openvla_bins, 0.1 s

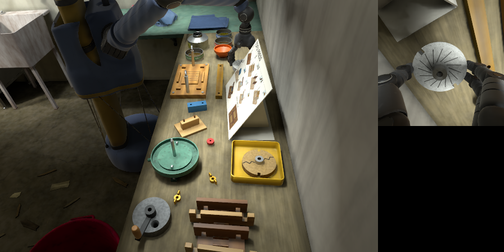R 299 -342 1420, 9 74 67, -83 -32 47, 114, tips 0 -73 177, 15 64 179, -15 65 179. Base. Camera 796, -9 -74 -67

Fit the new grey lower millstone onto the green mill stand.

114 118 120 127 130 128 167 128 128 128 128 128 128 128 128 128 128 128 128
